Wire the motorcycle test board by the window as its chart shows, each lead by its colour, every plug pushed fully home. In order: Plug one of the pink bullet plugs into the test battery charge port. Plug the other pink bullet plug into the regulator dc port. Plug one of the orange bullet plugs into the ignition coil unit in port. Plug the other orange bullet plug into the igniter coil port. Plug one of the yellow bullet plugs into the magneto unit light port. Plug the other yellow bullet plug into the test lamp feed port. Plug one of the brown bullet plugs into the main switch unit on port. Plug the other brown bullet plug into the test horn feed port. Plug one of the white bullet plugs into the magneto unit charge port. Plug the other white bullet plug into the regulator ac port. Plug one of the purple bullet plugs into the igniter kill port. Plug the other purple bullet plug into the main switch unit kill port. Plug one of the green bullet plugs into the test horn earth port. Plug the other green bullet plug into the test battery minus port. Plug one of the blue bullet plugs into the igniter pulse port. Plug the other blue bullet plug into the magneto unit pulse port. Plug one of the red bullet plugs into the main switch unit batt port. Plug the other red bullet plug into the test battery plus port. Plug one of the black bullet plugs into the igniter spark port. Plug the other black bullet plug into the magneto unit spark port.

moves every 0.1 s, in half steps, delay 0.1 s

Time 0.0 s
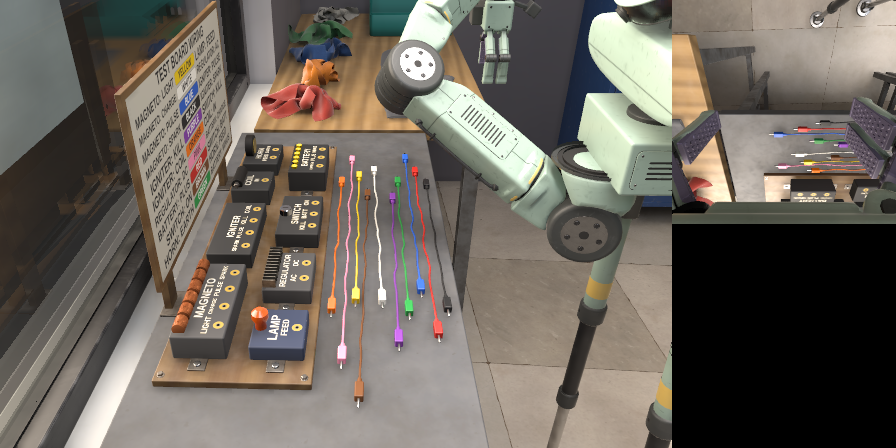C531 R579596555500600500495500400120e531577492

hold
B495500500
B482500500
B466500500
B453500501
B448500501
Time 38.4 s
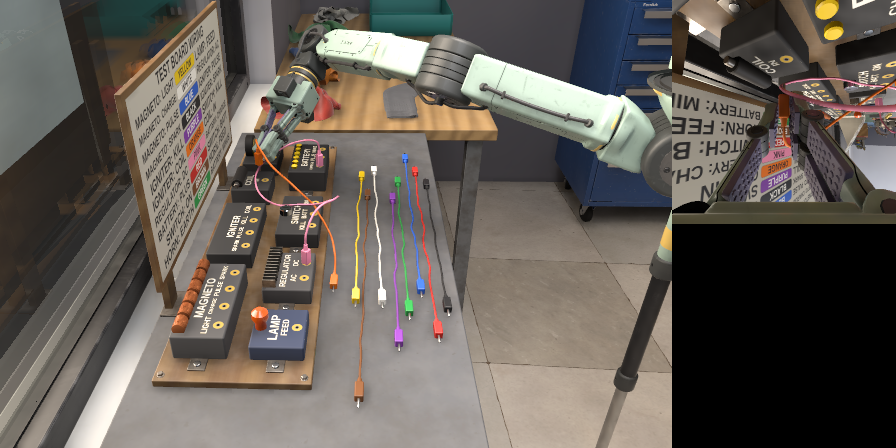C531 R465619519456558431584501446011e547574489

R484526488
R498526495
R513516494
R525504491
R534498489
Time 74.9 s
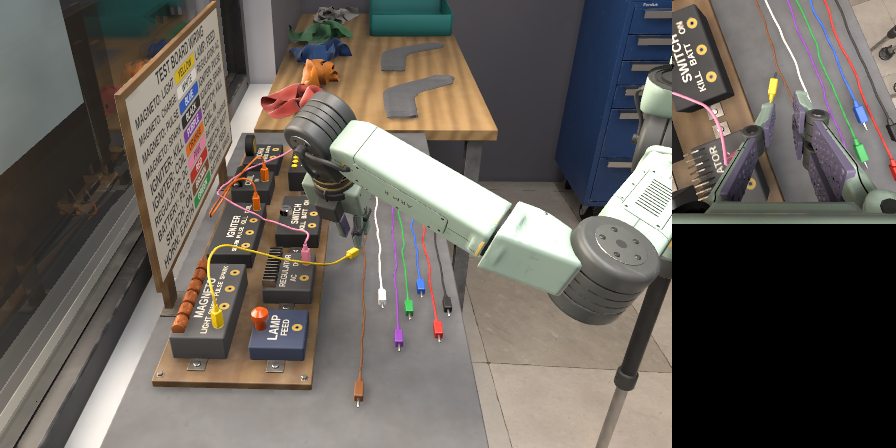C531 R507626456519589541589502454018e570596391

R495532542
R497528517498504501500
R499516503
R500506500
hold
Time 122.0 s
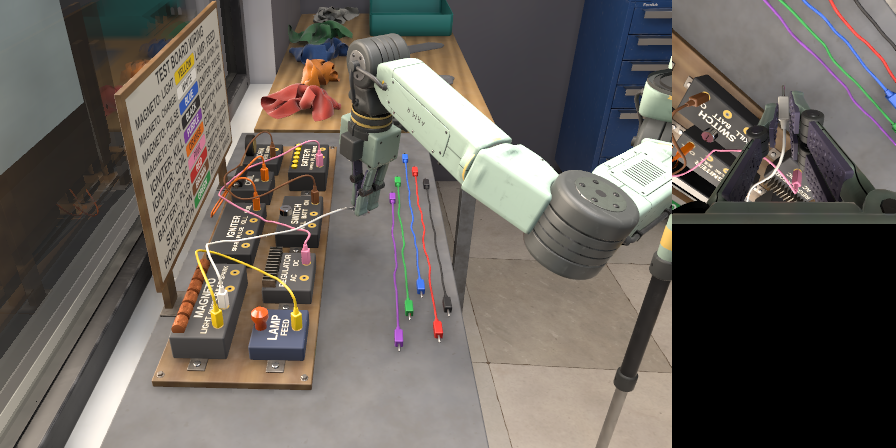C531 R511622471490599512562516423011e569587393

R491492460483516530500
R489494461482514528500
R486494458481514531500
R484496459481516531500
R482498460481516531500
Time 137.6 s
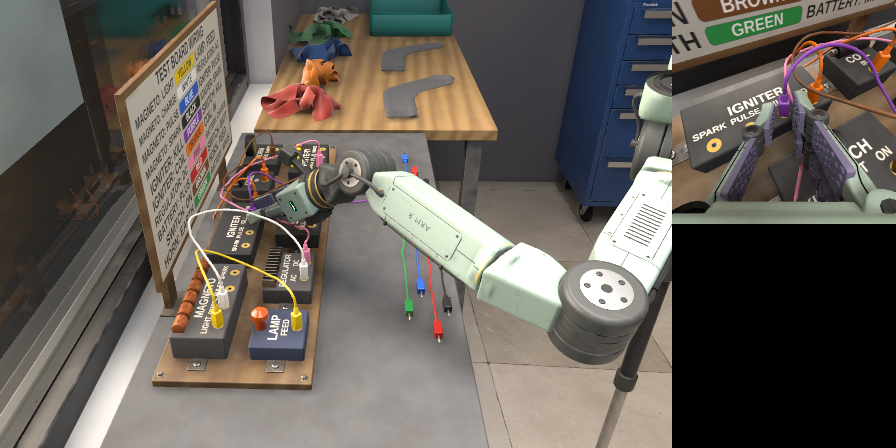C531 R468631478429554545553499585018e576614389

hold
hold
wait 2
R514486492e512486488
R526466484
R533436485499496492500
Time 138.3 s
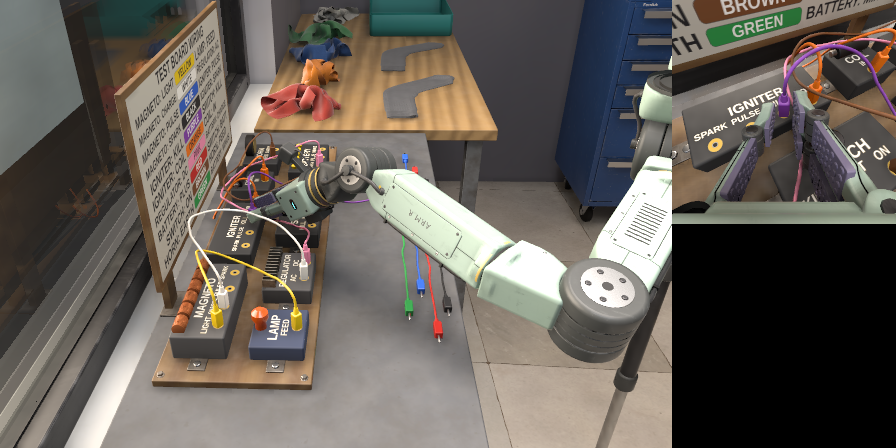C531 R470629476429554545553499585018e578611387

R534420493497492479500
R535416504496490471500
R535420510493488466500
R537428519493488464500
R539432524494486463500
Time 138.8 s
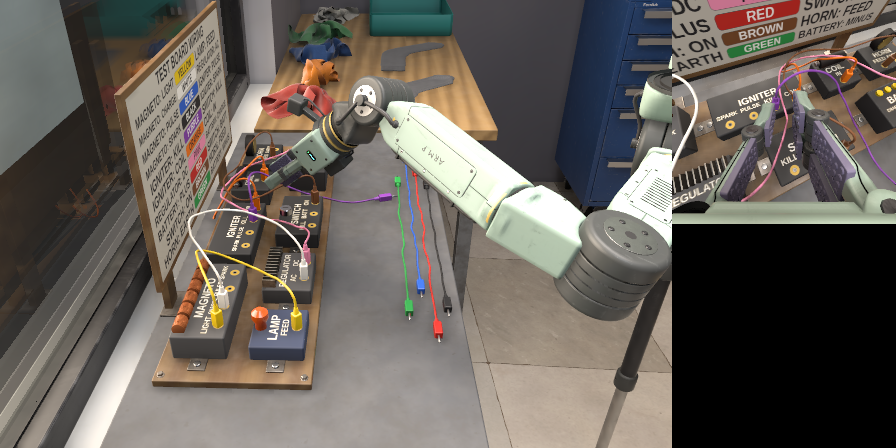C531 R478610476437568538545492589018e575594388

R544436531494486463500
R548442533494486463500
R550450539493486464500
R550456543493486466500
R554462548494486463500
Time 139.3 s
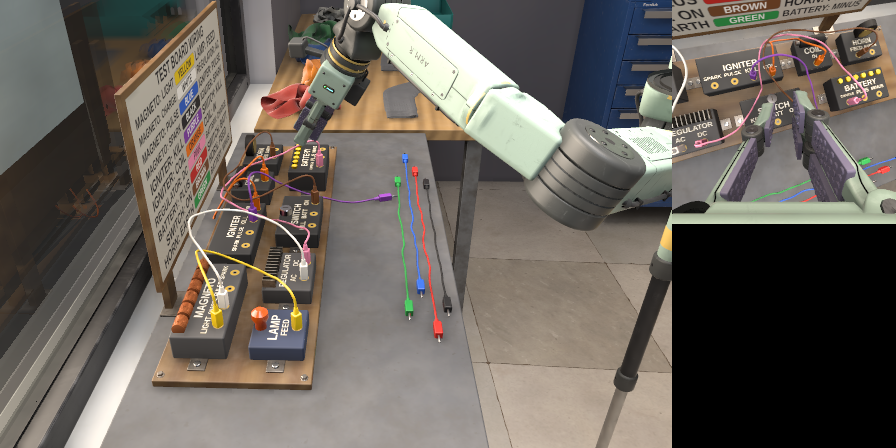C531 R490594483458587527530484594018e567572399

R555474550494486463500
R556486552494486463500
R554500552493486464500
R554512552493488466500
R552526551495486465500
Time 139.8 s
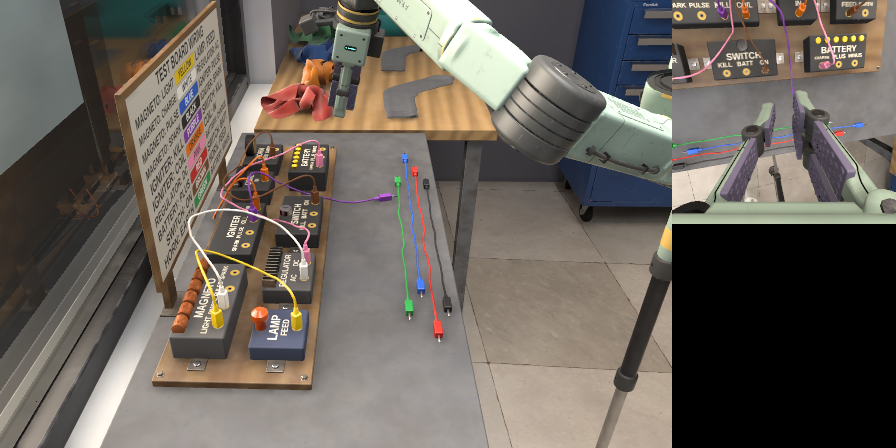C531 R504589497486597519511483598018e560561414

R545538546495486465500
R540550541494486463500
R536560536494486463500
R529566531495486465500
R522570525495488465500
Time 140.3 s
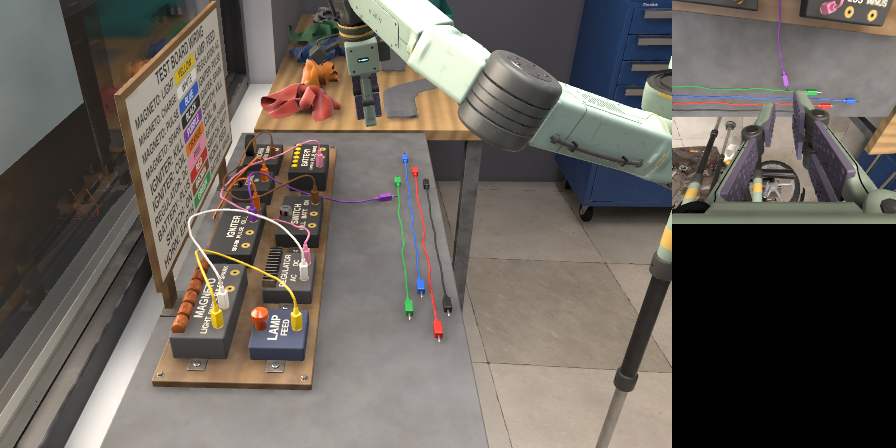C531 R516600509517598514493487599018e552564426

R516574521495488465500
R514580518495486465500
R509580511494486468500
R505578506495490474500
R502576505496492482500
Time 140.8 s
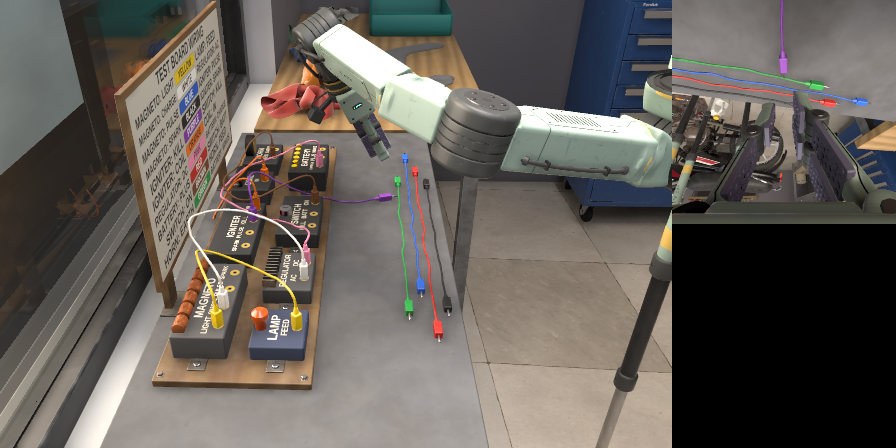C531 R521622514548587513477498597018e544580434

R502560504499496492500
R500540500501498497500
R500518500
hold
hold
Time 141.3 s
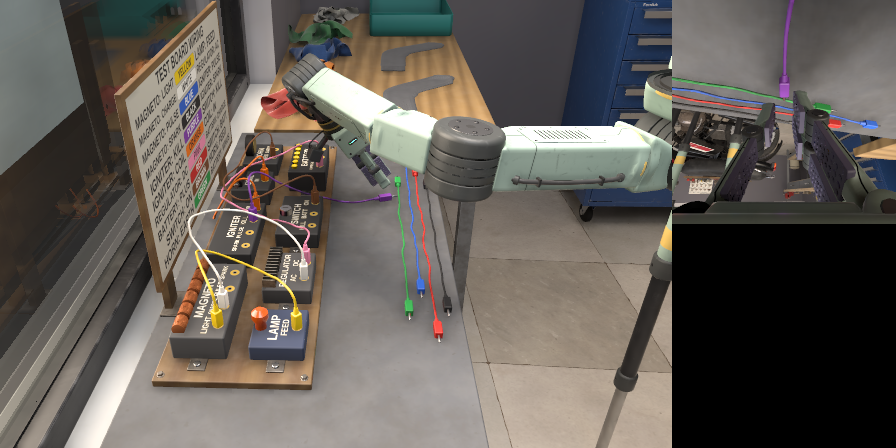C531 R521634515553584514474500597018e543586434

hold
R500512500
R499524498
R499528498
R500524500
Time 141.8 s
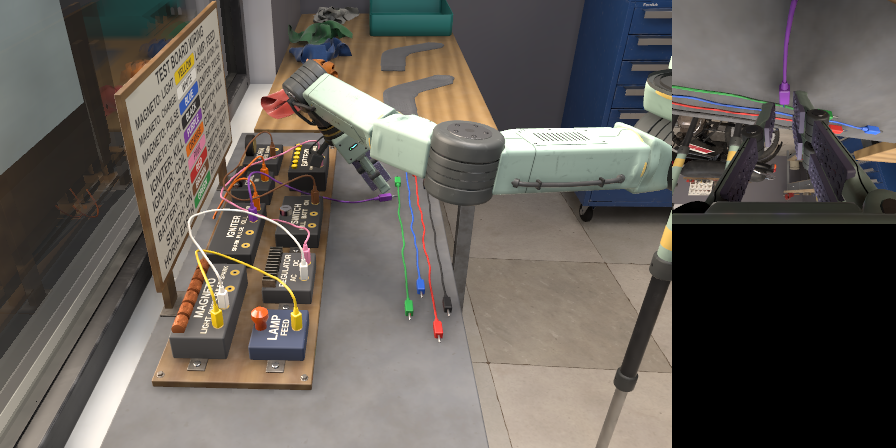C531 R521637515553584514474500597018e543587434

R500520500
R500514500
R500508500
hold
R500502500500500500482
hold
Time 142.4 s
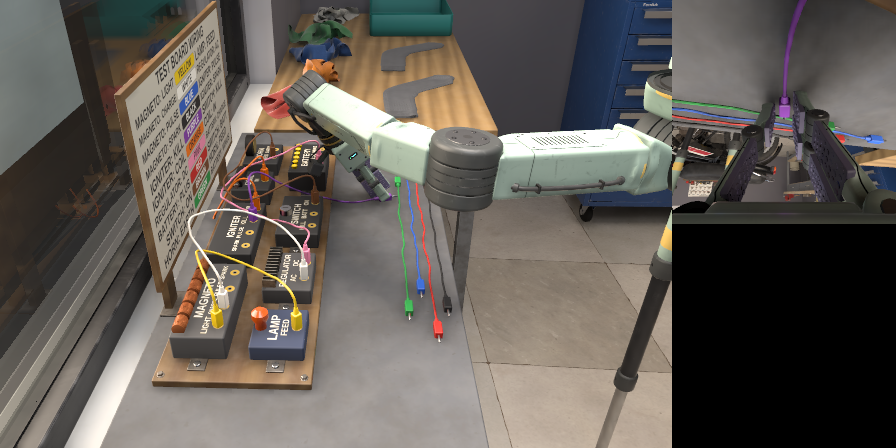C531 R521641515553584514474500597018e543589434

hold
hold
hold
hold
hold
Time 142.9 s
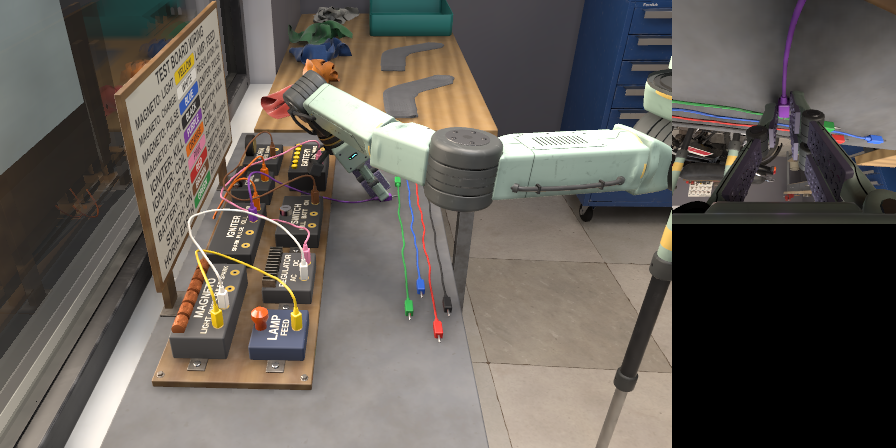C531 R521641515553584514474499597012e543590434

hold
R503482497499500503500
R509462491499502507500
R521450479501506517500
R534450467501510528500
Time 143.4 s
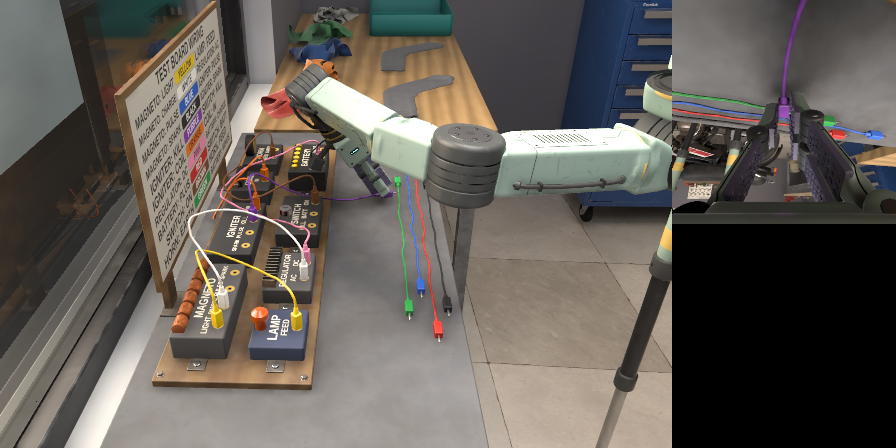C531 R522637514550585514475499597011e544587432

R537456459502512534500
R537462455503512536500
R531470451504512533500e547468429
R527472448504512533500e550474431
R521474445502512534500e555476432
